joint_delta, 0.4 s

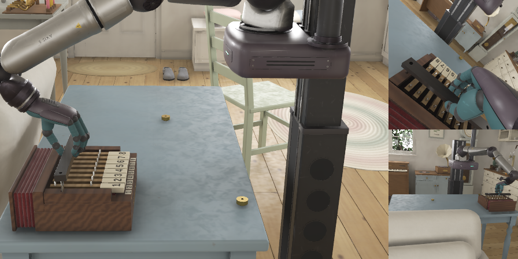R joints -35 87 -34 37 -138 -107 3, 516 229 916, -14 -2 -99, -98 -15 14, 18, tips 16 32 124, 21 66 125, 4 64 125, -12 62 121, -27 62 109. Torso joints 836. Base. Camera 296 1425 1431, -5 -93 -36, -100 4 2

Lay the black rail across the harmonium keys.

R480480493549498540488485t501530487i499481494m500491496r501497499l500501500 B500500500
